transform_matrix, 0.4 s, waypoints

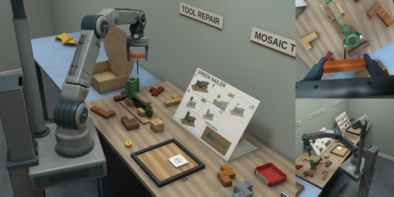R 466 444 280, 0 -1 -100, -97 24 0, 83. Base. Camera -5 -1241 980, 26 84 -48, 95 -30 0
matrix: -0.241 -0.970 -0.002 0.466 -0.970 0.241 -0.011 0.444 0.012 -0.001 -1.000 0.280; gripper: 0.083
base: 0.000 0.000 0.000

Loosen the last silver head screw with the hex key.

matrix: -0.270 -0.963 0.001 0.465 -0.963 0.270 -0.010 0.444 0.010 -0.003 -1.000 0.279; gripper: 0.073
